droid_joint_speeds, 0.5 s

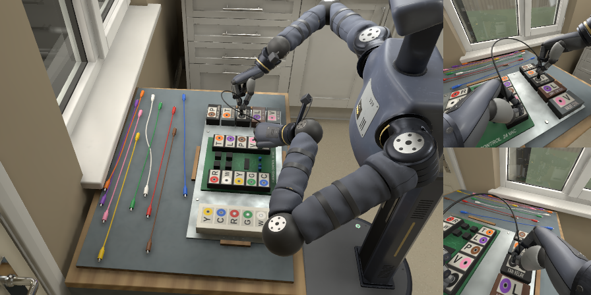R joints 59 75 -68 133 55 -49 76, 456 -183 87, 2 48 -87, 100 -1 2, 0, tips 14 40 125, 17 49 125, 7 45 62, -10 43 56, -22 42 51. L joints 66 29 -89 137 20 -78 113, 374 -65 67, 1 -54 -84, -99 11 -8, 0, tips 15 -39 125, 18 -48 125, 7 -44 66, -10 -42 58, -22 -41 53. Torso joints 631. Base. Camera 445 889 977, 5 -70 -71, -100 -8 1

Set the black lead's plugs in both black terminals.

[0.00, 0.00, 0.00, 0.00, 0.00, 0.00, 0.00, 1.00, 0.000, 0.000, 0.000, 0.000, 0.000, 0.000, 0.000, 0.000, 0.000, 0.000, 0.000, 0.000, 0.000, 0.000, 0.000, -0.01, 0.01, -0.01, -0.01, -0.01, 0.03, -0.01, 1.00, 0.001, -0.009, -0.006, 0.002, 0.008, -0.006, 0.000, -0.002, -0.002, -0.002, -0.001, -0.002, -0.001, -0.002, -0.003, 0.000, 0.000, 0.000, 0.000]
